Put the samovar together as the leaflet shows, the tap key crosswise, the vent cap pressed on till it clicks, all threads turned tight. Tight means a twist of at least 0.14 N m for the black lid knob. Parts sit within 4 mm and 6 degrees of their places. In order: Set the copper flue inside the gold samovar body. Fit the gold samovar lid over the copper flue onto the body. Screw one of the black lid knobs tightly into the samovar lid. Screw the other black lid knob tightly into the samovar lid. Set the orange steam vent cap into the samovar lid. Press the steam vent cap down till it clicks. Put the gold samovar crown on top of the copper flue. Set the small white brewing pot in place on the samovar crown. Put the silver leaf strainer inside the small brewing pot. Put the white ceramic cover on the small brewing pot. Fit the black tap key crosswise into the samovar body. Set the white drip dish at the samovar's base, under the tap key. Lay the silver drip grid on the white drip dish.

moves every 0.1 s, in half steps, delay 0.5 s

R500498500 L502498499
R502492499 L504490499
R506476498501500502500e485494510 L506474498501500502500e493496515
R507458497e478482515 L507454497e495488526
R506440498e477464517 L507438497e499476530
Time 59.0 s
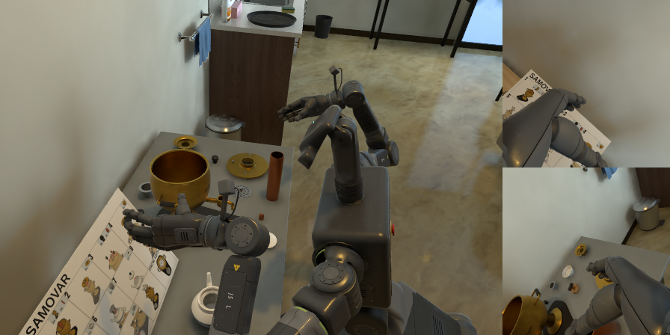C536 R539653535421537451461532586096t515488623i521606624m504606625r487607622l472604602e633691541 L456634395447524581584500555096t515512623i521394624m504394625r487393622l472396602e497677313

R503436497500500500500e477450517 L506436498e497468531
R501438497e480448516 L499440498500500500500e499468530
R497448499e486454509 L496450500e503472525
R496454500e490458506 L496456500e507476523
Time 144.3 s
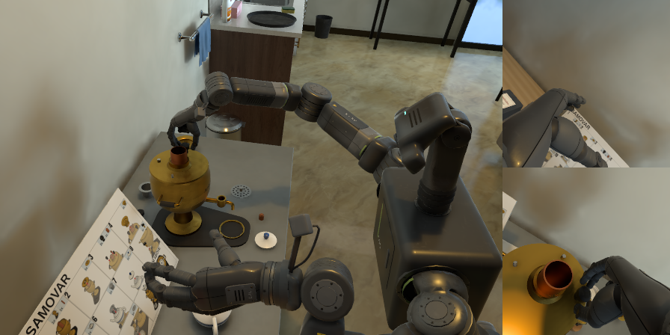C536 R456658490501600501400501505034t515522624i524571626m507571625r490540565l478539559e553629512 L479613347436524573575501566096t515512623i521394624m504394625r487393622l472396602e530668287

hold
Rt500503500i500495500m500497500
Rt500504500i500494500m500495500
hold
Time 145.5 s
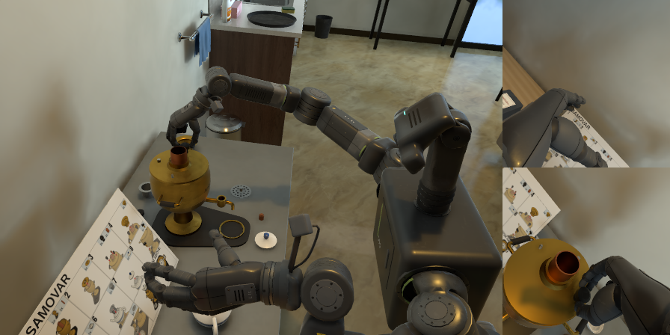C536 R455658490500600500403500477023t515526624i524563626m507565626r490541566l478539559e552630512 L479613347436524573575501566096t515512623i521394624m504394625r487393622l472396602e530668287

R502498500500610500500t501507499l500500498
R502498500500618500500i499496499m499496499r499500497l500500498
R500498500500622500500l500500498
R500498500502624500500e439472428
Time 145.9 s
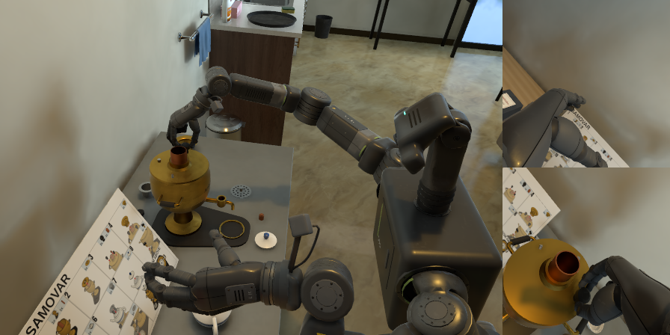C536 R456658490500600500402500482023t515527624i524563625m507565625r490541563l479539558e553629512 L479613347436524573575501566096t515512623i521394624m504394625r487393622l472396602e530668287

R502498500502624500500t502506498r500501498l500501498
R502496500500622500500
R504496499500610500500
R504498499500596498500i500499500m500495498r500501500
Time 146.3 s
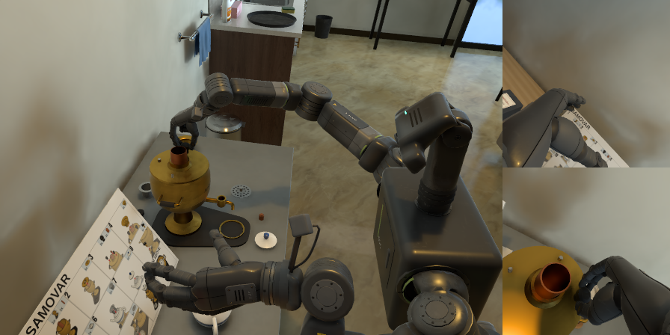C536 R456658490500600499413501549022t514527624i524563625m506565626r490540560l479539555e548624507 L479613347436524573575501566096t515512623i521394624m504394625r487393622l472396602e530668287

R504498499500580498500t500503500m500496499
R503498497500552500500t499500500m500499499
R505498497500516500500t499498500i500501500m499500500r500499500
R505498497500470500500t500496500i500502500m500500499e520480536
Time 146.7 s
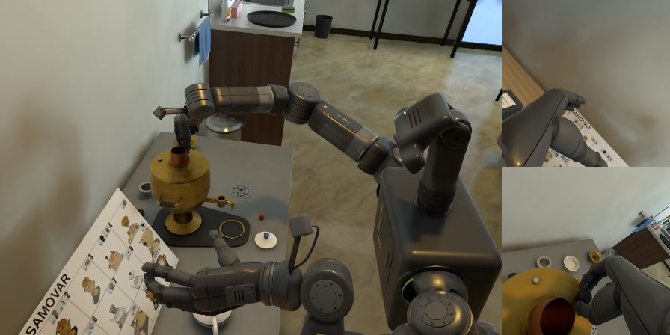C536 R455658491499600499473500596020t515528624i523560625m506566626r490541558l478540553e536621490 L479613347435524573575501566096t515512623i521394624m504394625r487393622l472396602e530668287

R504498499500436500500t500496500i500503500m500500499
R504500501500412498500t500496500i500504500m500501499e556478594
R504502499498398498500t499493501i500508500m500505500r500500501l500500502
R502500500498388498500t499494501i500508500r500499503l500499504
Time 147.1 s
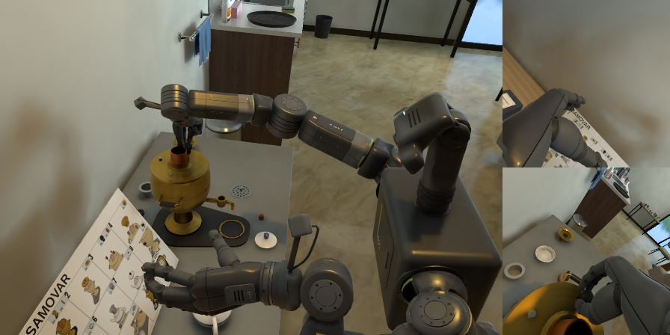C536 R455658491500600500519500598020t516529624i523560625m506568626r490542558l478540553e529622476 L479613347436524573575501566096t515512623i521394624m504394625r487393622l472396602e530668287

R502498502498384500500t500497501m500503500r500498503
R502496502498384502500i500503500r500500505l501499504
R502496502498384502500t500501500
R502496502498384502500m500499500r500501503e541528548
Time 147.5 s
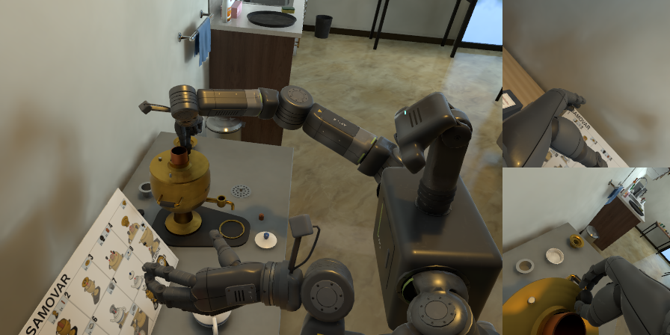C536 R456658490500600500478500598026t516525623i523564625m506569626r490541558l478540553e538619492 L479613347436524573575501566096t515512623i521394624m504394625r487393622l472396602e530668287

R500496502500386500500r500500502l500500501
R500496502498404502500l500500501
R500498502498442502500
R500498502t500501500
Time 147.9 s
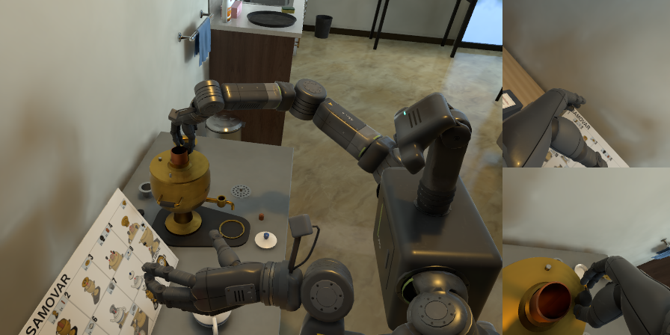C536 R456658490501600500417501556036t515521625i523571625m506572626r490540563l479539558e550623508 L479613347436524573575501566096t515512623i521394624m504394625r487393622l472396602e530668287

R500498500500496500500t500502500
R502498500
R502498500
hold
